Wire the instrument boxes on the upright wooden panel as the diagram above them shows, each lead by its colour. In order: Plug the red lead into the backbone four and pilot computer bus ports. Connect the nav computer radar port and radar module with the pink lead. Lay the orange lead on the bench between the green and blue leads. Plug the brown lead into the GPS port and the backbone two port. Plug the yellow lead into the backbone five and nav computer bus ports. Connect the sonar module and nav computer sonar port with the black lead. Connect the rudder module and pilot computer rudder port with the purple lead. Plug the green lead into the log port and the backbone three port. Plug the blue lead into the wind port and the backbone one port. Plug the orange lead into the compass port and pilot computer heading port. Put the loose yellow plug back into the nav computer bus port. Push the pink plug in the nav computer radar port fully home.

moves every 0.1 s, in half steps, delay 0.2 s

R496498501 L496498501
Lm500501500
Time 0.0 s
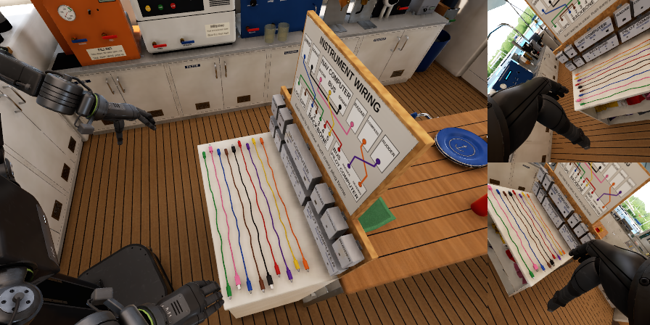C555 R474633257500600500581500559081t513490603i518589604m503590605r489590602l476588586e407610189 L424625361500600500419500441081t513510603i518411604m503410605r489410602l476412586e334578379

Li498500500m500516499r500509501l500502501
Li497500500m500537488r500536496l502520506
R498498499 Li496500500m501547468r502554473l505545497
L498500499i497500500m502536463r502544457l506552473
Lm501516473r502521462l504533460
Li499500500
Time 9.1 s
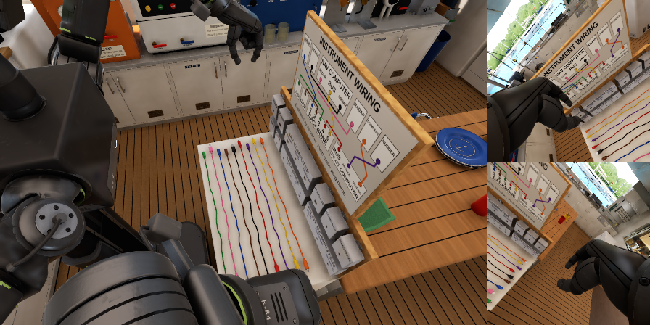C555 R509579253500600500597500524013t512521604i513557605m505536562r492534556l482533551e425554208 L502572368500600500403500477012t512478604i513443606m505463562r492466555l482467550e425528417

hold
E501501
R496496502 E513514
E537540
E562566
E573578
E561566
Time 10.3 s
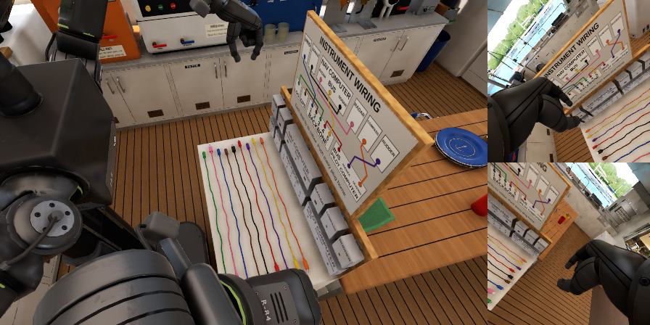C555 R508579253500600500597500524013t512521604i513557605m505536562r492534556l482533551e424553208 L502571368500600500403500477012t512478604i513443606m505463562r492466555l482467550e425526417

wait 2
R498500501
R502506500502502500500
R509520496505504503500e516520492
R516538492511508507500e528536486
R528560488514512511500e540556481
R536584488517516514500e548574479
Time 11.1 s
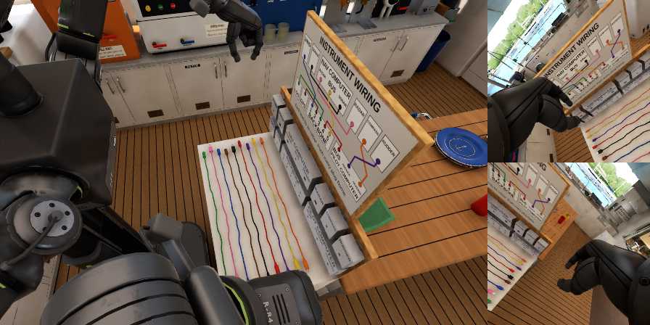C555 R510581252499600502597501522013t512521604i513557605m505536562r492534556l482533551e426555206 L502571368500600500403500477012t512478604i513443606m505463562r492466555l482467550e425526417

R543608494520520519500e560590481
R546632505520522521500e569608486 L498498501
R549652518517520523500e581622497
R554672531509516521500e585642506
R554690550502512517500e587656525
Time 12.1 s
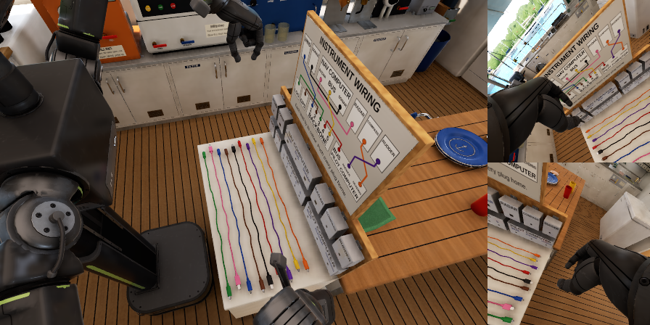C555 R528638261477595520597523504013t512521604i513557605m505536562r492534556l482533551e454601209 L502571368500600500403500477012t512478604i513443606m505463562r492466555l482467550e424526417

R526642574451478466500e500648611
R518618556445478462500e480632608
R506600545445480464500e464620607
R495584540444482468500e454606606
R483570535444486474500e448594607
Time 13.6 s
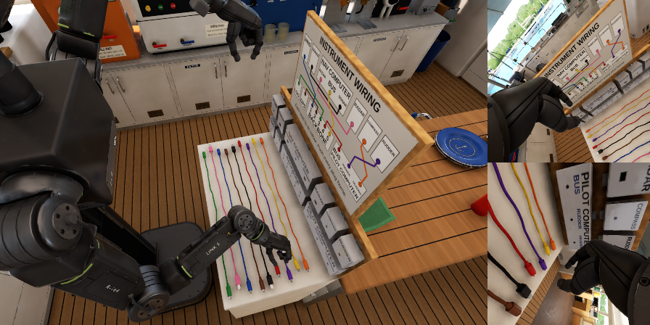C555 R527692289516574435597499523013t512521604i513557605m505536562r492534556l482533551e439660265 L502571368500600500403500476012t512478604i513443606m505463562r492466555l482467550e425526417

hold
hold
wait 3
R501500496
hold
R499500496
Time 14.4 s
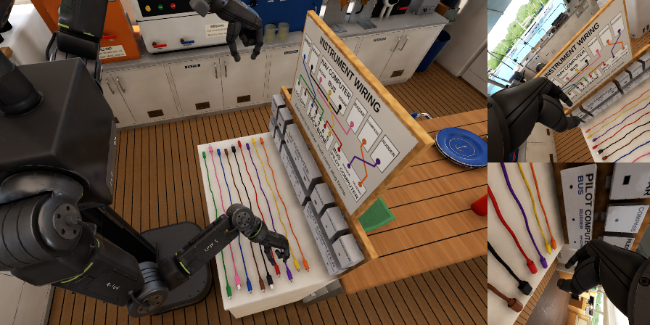C555 R527692289516572432597500522013t512521604i513557605m505536562r492534556l482533551e438660267 L502571368500600500403500477012t512478604i513443606m505463562r492466555l482467550e425526417

hold
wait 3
L499502496500502500500
L502508492500504500500
L506516483500508502500e524514504
L510524476500514502500e535524506
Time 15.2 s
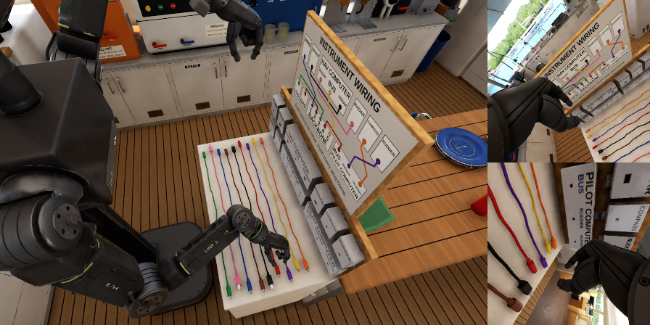C555 R527692289516572432597500522013t512521604i513557605m505536562r492534556l482533551e438660266 L502571368500600500403500477012t512478604i513443606m505463562r492466555l482467550e425526417

L514534466498518501500e547534511
L518542461496522501500e555542511
L519550453493524503500e563552513
L519554447491528502500e569564514
L518560441487530501500e572578515
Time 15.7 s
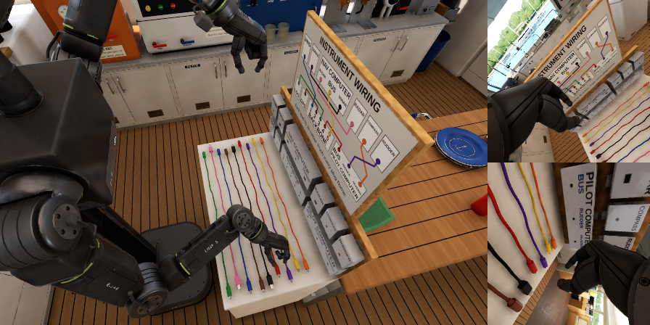C555 R527692289516572432597500523013t512521604i513557605m505536562r492534556l482533551e438660266 L505578362498600499401498488012t512478604i513443606m505463562r492466555l482467550e434533419

L519562437484532500500e574592516
L518564434480532499500e574606516
L520562435476530498500e570620517
L519560437470528495500e564636515
L520558443466524494500e554646513
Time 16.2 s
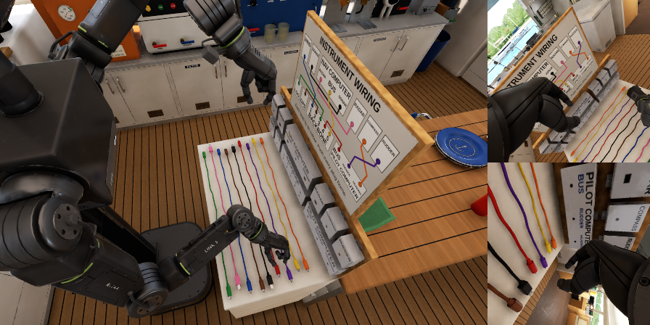C555 R527692289516572432597500523013t512521604i513557605m505536562r492534556l482533551e438660266 L509589350496600491400497509012t512478604i513443606m505463563r492466555l482467550e447547421

L522558452463518493500e542660512
L525558465461512493500e529668507
L529558480459504490500e511682505
L535562500459496490500e494684499
L538570521459488492500e471684499
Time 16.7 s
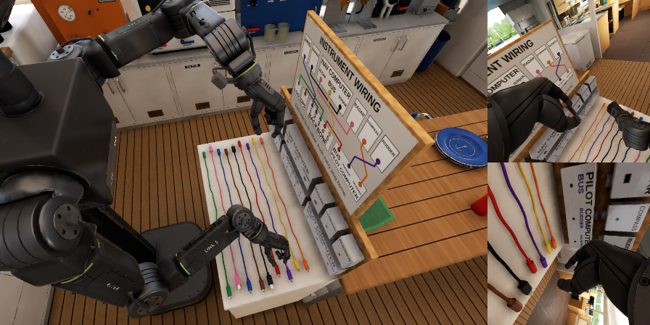C555 R527692289516572432597500523013t512521604i513557605m505536562r492534556l482533551e438660266 L514602338496595469403504525012t512478604i513443606m505463563r492466555l482467550e458577423

L539582544463478493500e452680495
L538596567466470494500e434674491
L533612588476464496500e418668482
L526636605493460494500e404658473
L515662619517458490500e394646462
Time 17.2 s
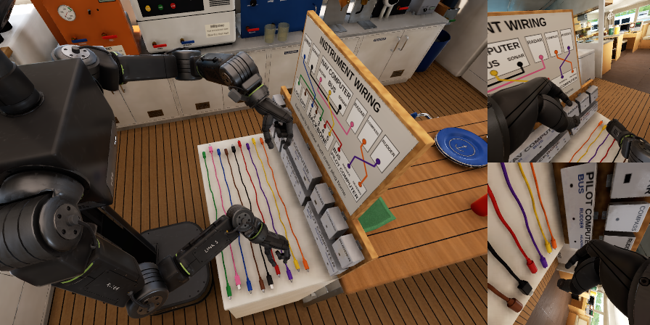C555 R527692289516572432597500523013t512521604i513557605m505536562r492534556l482533551e438660266 L523616342505582444402515513012t512478604i513443606m505463563r492466555l482467550e452615423

L497684633544456490500e384632452
L474696644563458496500e378618442
L445696651575460505500e375602437
L418688653583464516500e374586435
L398664644587470523500e382568435
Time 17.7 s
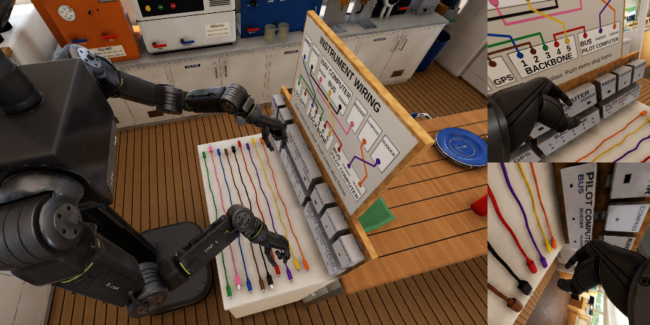C555 R527692289516572432597500523013t512521604i513557605m505536562r492534556l482533551e438660266 L525654371526590464404522485012t512478604i513443606m505463563r492466555l482467550e425649413

L389634630588476527500e398550437
L389600611585482531500e413536442
L395574594578486533500e429526446
L401552577570490533500e442520451
L409536565562490533500e451514457
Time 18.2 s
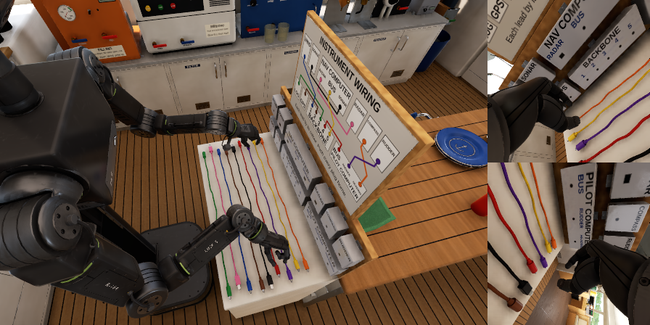C555 R527692289516572432597500522013t512521604i513557605m505536562r492534556l482533551e438660266 L504685402511596526404517480012t512478604i513443606m505463563r492466555l482467550e402660401

L418524550552492531500e457510463
L431514541543494527500e466506469
L446508530534496522500e475504476
L460504521525496516500e484502482
L475502510e491502487
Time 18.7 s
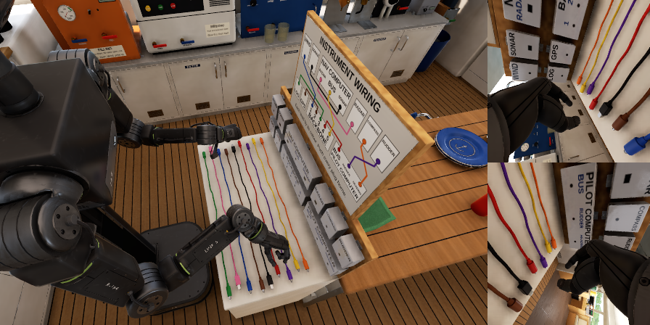C555 R527692289516572432597500522013t512521604i513557605m505536562r492534556l482533551e438660266 L487692415491580559402505479012t512478604i513443606m505463563r492466555l482467550e394662395

L488500505507498504500
L496498501
hold
hold
hold
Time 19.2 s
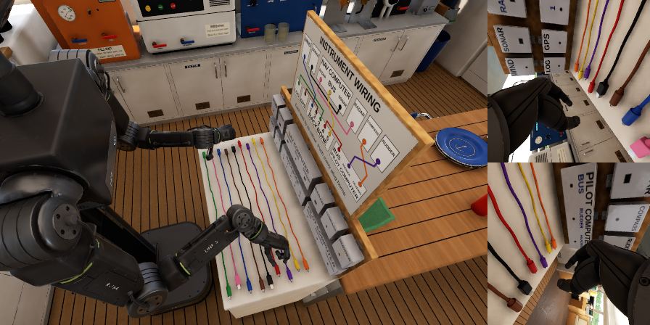C555 R527692289516572432597500522013t512521604i513557605m505536562r492534556l482533551e438660266 L481692418484572568403500477012t512478604i513443606m505463563r492466555l482467550e391662392

hold
L499498498
L499498496
hold
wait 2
R498526500500498500500 L532516505
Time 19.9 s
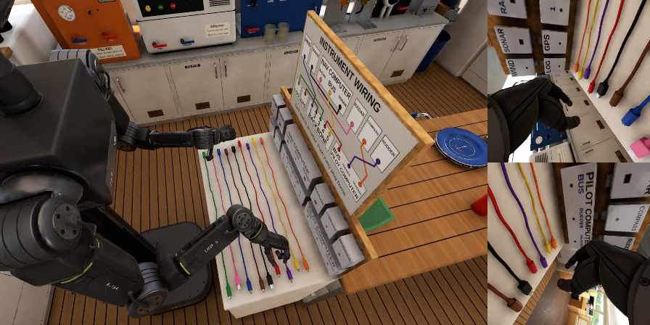C555 R527692289516572432597500522013t512521604i513557605m505536562r492534556l482533551e438660266 L482692418484572568403500477012t512478604i513443606m505463563r492466555l482467550e391662392

R498554500 L563534513500502502500
R498574500 L576556516
R500574500 L567568514
R498566500 L543574508e547494511
R496556499 L524570504e534492520
R496540499 L508556500499502498500e521492525
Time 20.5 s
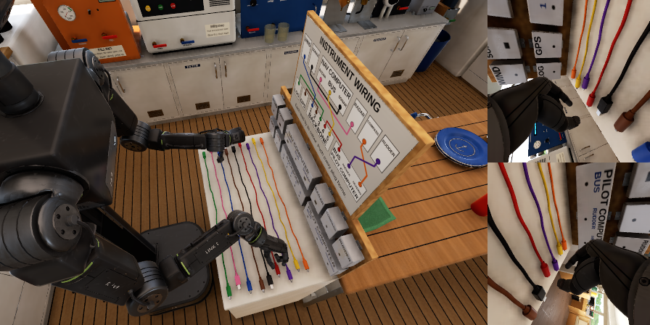C555 R527704289516572432597500523013t512521604i513557605m505536562r492534556l482533551e438661268 L494702420484572568403499477012t512478604i513443606m505463563r492466555l482467550e404662392

R498526500 L500540500e511492521
R498514500
L498508501
R498502500
hold
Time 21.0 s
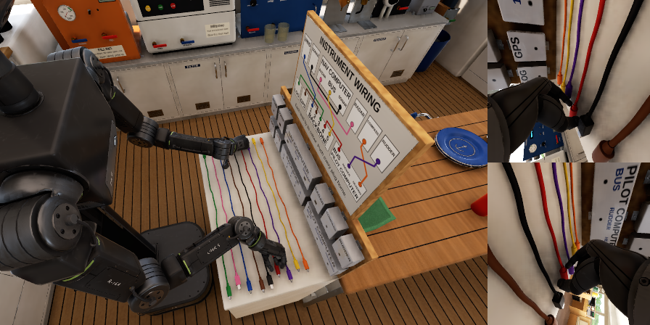C555 R527711289516572432597500523013t512521604i513557605m505536562r492534556l482533551e438661269 L496711420485572568402500478012t512478604i513443606m505463563r492466555l482467550e407661396

L498500500
Lt501501501
hold
Rt501500500 Lt502501501
R498502500i500500501
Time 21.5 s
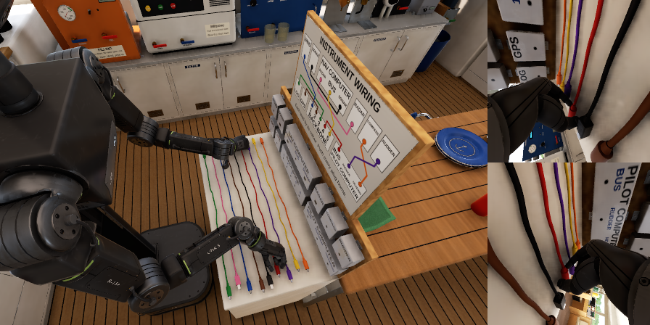C555 R527711289516572432597500523013t512521604i513557605m505536562r492534556l482533551e438661269 L496711421485572568402500478013t512479605i513443606m505463563r492466555l482467550e407661396

R498504500 Lt502500500
hold
Ri500501500 Li500500499
hold
hold
Rt502500501 Lt502501499
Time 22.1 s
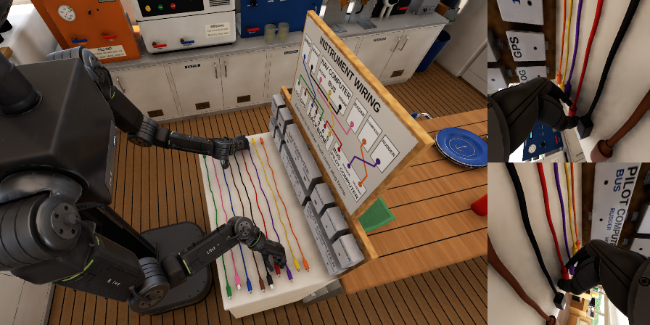C555 R527711289516572432597500523013t512521604i512557606m505536562r492534556l482533551e438661269 L495711421485572568402500478012t512478605i513443605m505463563r492466555l482467550e407660396

hold
Li500500501
hold
Lt501497500i500502500
Rt503500500i501501500 Lt501485497i502513496m500500498r500500498l500499498
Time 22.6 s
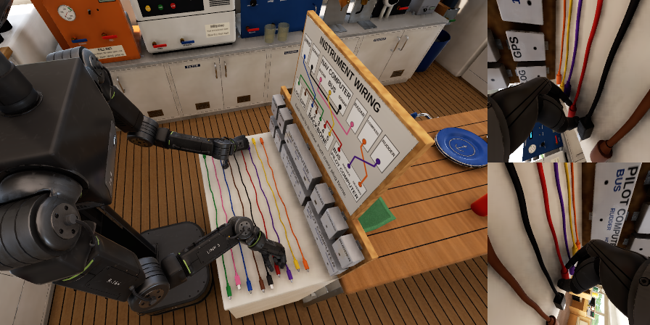C555 R527711289516572432597500523013t512522605i512557605m505536562r492534556l482533551e438661269 L495711421485572567402500478013t513479604i513443605m505463563r492466555l482467550e407661396

Lt502476493i503522492m500500497l501500498
Lt502481494i503518494r500500497l501500498
Lt501491498i502508498m500500497l501500498
Rt503500500 Lt500501500i500499500m500500497r500500498
Rt501506500i500496501 Lr500500498l500500498
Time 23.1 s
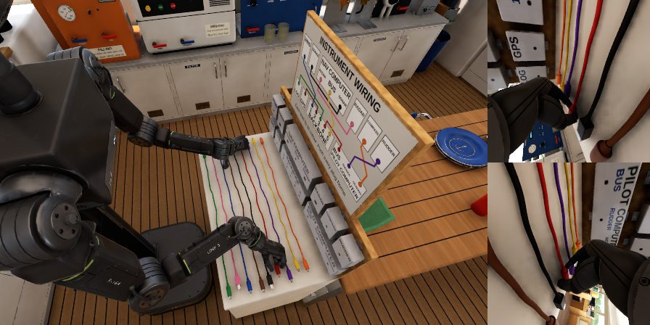C555 R527711289516572432597500523013t512522605i513557605m505536562r492534556l482533551e438661269 L495711421485572568402500478002t513471603i513450604m505463560r492466553l483467548e407661396

R499502498i500496500 Lt501495498i500504499m500500497r500500498l500500498
R499502498t501507500i501494500 L500500500t501493498r500500498
Rt501506499i501492499 Li501506498m500500497r500500498l500500498
R499496498t501506500 L499494498t501492498i501507498r500499498l500499498
R498484501t501505500i501492500 L501480496m500499498
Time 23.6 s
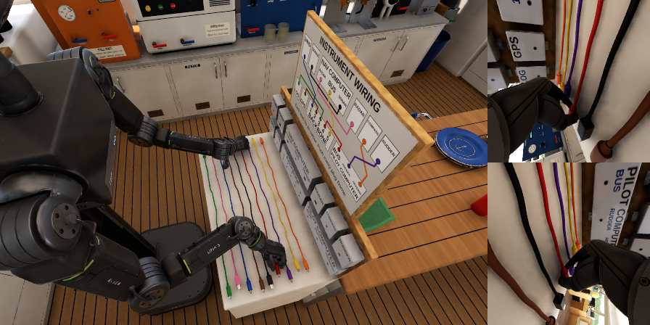C555 R527711289516572432597500523006t512527605i512555606m505536562r492534556l482533551e438661269 L496711421485572568402500478003t513472603i513449604m506463555r492467550l482467545e407661396

R499460506500494500500t501503499i501494499l500500499 L504456491500506500500t501493498i501506498r500499499
R501424513500480500500t501512495i502488495m500500498r500500498l500500498 L510422482500520500500i501507498r500499499l500499499
R504398517500466500500t501513495i502488495m500500497l501500498 L515400471500534500500
R506390520500456500500t501514495i502488495r500500497l501500498 L518392461500542500500t501491497i501509497
R508396520500454500500t502516494i503485494m500500497l501500498e513484435 L521398454500546500500t501488497i502512496r499499499
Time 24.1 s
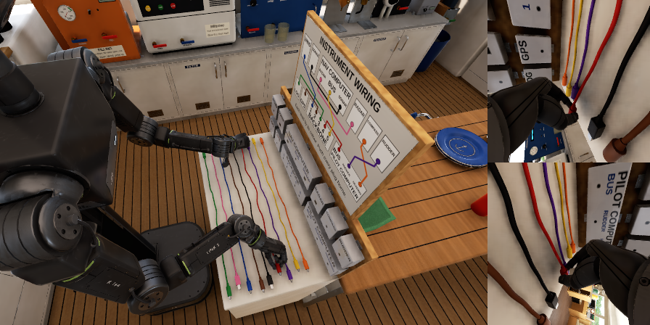C555 R527704290520572434596500529002t513529605i513550606m505536562r492534555l482533549e437660265 L497703419489572568401500484003t513471603i514449604m506462553r492465548l482466543e405660398

R508408520500452500500t502518493i503483493r500500498 L525408448502546500500t501486496i502514495
R509420523500454500500t502520492i503481492m500500497r500500498l500500498 L528418445502546500500t502484494i503516494
R509432523500454500500t503522490i504479490r500500498l500500498 L528430441500546500500t502482492i503518492
R507442524500454500500t503523490i504478490m500500497r500500498 L527442439500546500500t502481492i503519492
R506452526502452500500r500500498l500500498 L528452435498548500500
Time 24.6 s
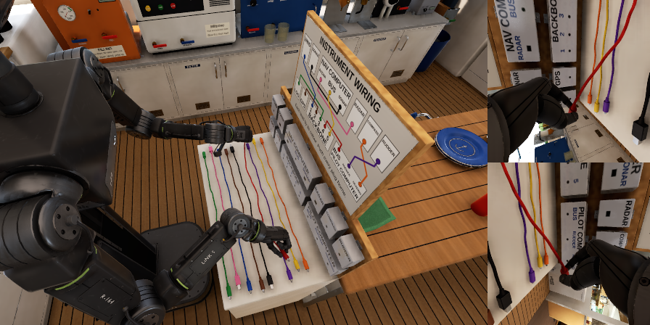C555 R530685295539572443582500557001t512530604i513550605m505537558r492533552l483533547e440658255 L502685410509572569401499514002t513471604i514450604m506462553r491464547l482465543e404659404

R506462528502452500500m500500498r500500498 L528462433498548500500i502519491
R506472528502452500500m500500498r500501498l500501498 L529472431498548500500
R508482529500452500500 L529484429500546500500
R507494530500452500500 L532494427500546500500t507482492
R507504532502452500500m500501499r500501499l500501499 L533506423498548500500
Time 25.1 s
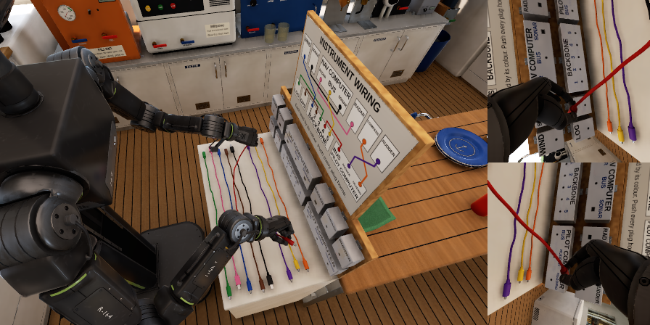C555 R532675302557572461556500583001t512530604i514550605m505537554r492534549l482533544e446650243 L510674394534572561413499550000t509469603i520451604m506462553r491464547l482465543e410655410

R506516534502454500500 L533518422498548500500t510483493i497518491
R508526537502454500500 L535528420498548500500
R507538539502452500500 L535538420498548500500t511482492
R509548539502452500500t505523490r499501499 L537548421498548500500i503516493
R511558540502452500500 L539560421498548500500t502480491
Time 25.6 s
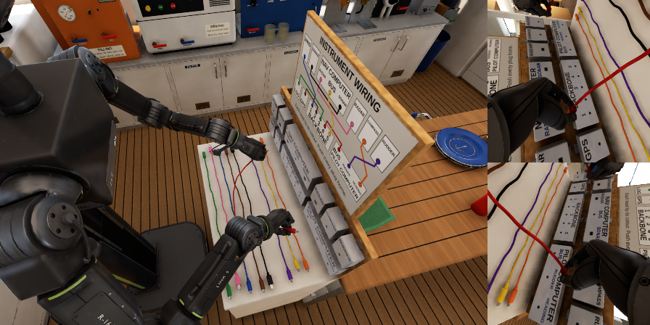C555 R534677310567572483524501597001t512530604i514550605m505538553r492535548l482535543e453644237 L518677377552572546435499576002t515471604i513451604m506462553r491464547l482465543e418653411

R513568542502452500500 L541570423498548500500t498481492
R516576545502452500500 L544578428498548500500
R519574540502458500500 L543576438498544500500t497482493i503518492
R524560528500468500500 L539562458498534500500
R523538516500480500500 L530540478498522500500
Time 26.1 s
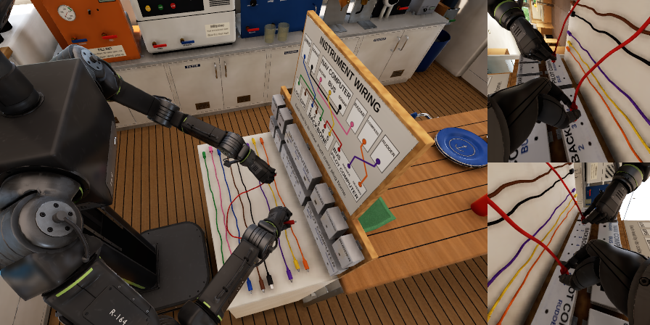C555 R536691321569572508489500599002t512530604i514550605m505538553r491536547l482535543e467636240 L527691360565572525465499594001t519470603i514450604m506462553r491464547l482465543e431648409

R515518506 L516520494
R506504501500496500500e516488512
Rt505518493i502483493r500501500 Lt497483493i503516493
R498496501t504511496i500490496 L498496500t496490497i502510497m500500499
Rt504510496 Lt496494498i501506498
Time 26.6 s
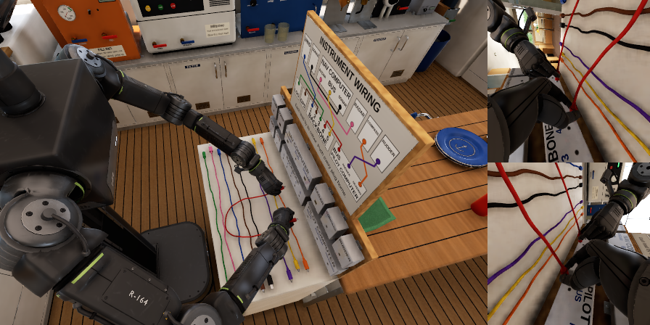C555 R540698323567572516477500597002t513530604i514550605m505538553r491536547l482535543e475630244 L532698355568572516477500597002t517471603i513450604m506462553r491464547l482465543e438644408

hold
Rt501510497 Lt500493498
Lt501491498i501509498
R495496503
Rt499511496i501490497
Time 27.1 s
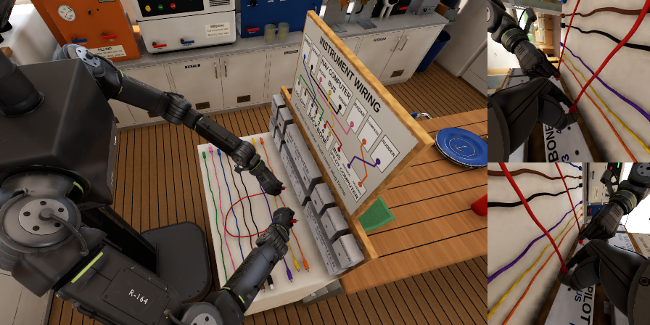C555 R540698323567572516477500597002t516529604i513551605m505538553r491536547l482535543e475630245 L533698355568572516477500597003t513472604i513450604m506462552r491464547l482465543e438644408

hold
hold
R516496504498494501500 L515498506499500504500
R535494508498490501500 L530498511498500508500
R545494511499488504500 L538496515498500508500
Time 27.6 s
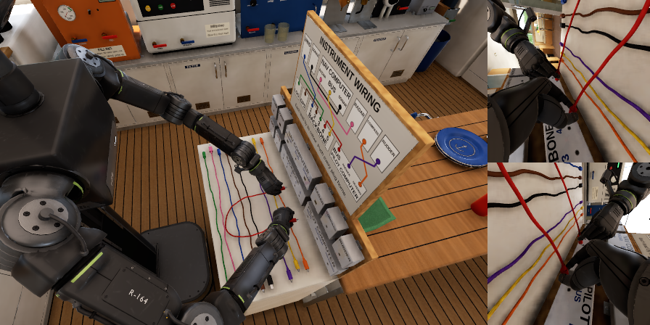C555 R540698324567572516477500597002t514530604i513551605m505538553r491536547l482535543e475630245 L533698355568572516477500597003t513472604i513450605m506462552r491464547l482465543e438644408

R537494509501490504500t500511497i502488496 L534496514498500508500t501490497i502511496m500500501
R521496505t500513496i503485495 Lt501491497i501509496
R508494502500496500500t499511496i502488496
Rt500510497i502489497 L498496500
Li501509497
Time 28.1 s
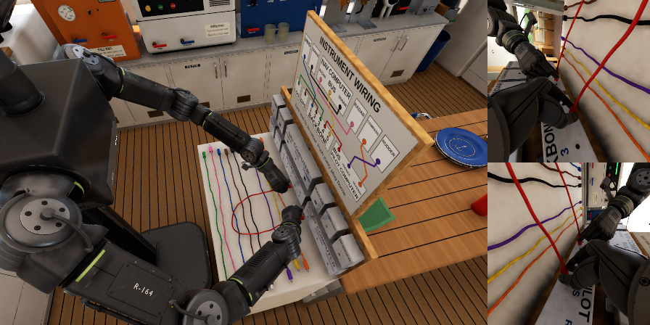C555 R548698325564574521470499595002t514530604i514551606m505538553r491536547l482535543e476633252 L539698358564575515477500597003t513472604i513450605m506463553r491464547l482465543e446638407

hold
Ri501489496
hold
hold
R500500502500504500500 L499496498
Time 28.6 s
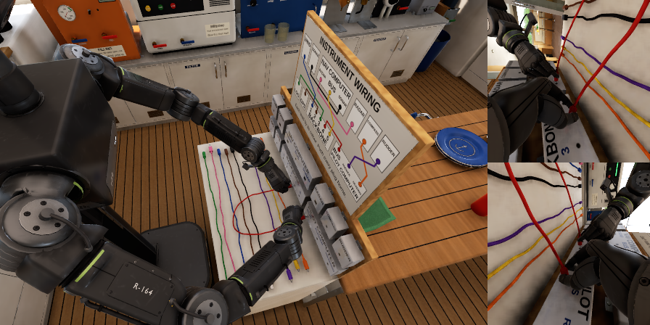C555 R548697325564574521469500595003t513529604i514551606m505538553r491536547l482535543e476633252 L539698358564576515477500597003t513471604i513450604m506462553r491464547l482465543e446638406

R501500504500506502500 L502496499500498500500
R503502505 L505496497
R505500505 L504498499
R505500503 L506498501
R507498504 L505498503
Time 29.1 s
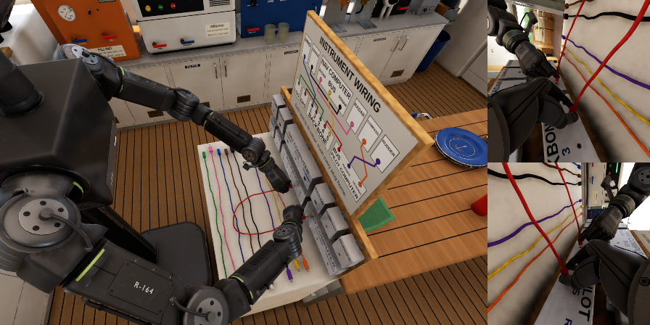C555 R548698326564574519472500596003t513529604i513551605m505538553r491536547l482535543e477632252 L540698357564576515476500597003t513471604i513450605m506462553r491464547l482465543e447637406

R506496501 L505498503
hold
Rt500514495i502488496 Lt501488496i502511496
Rt500516494i502486495 Lt500486495i502514495
Rt501518493i503483494 Lt501484494i503516494
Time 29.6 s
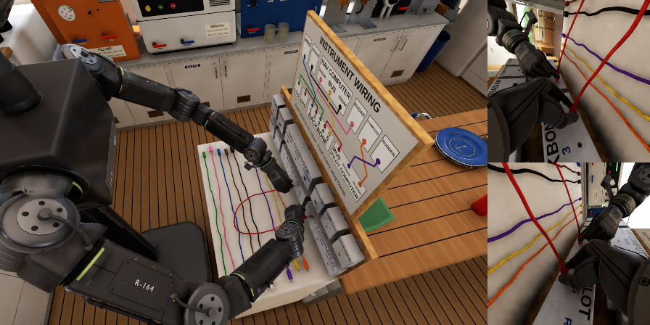C555 R550698326564575519472500596003t514529605i513550605m505538553r491536547l482535543e477633254 L541698357564576516476500597003t513471604i513450604m506462553r491464547l482465543e448637405

Rt501520492i503481492 Lt501482493i503518493
Rt502522490i504478490 Lt501480492i504520492
Ri503478489 Lt501479491i504521491
Ri504478490
hold
